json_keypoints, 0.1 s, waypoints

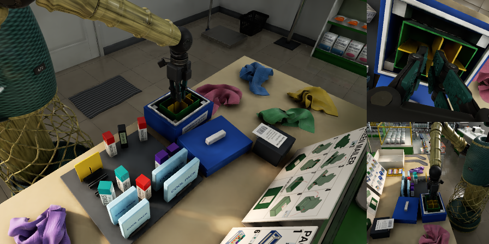R 764 81 151, 2 0 -100, 41 91 1, 13. Base. Camera 969 -676 756, -16 70 -69, 96 28 6
{"arm": {"points": [762.3, 80.5, 271.0, 757.4, 65.6, 150.9, 770.8, 95.7, 151.1]}, "base": [0.0, 0.0, 0.000]}

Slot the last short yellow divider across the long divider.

{"arm": {"points": [699.8, -37.7, 282.6, 702.0, -56.3, 162.6, 699.7, -18.4, 162.7]}, "base": [0.0, 0.0, 0.001]}
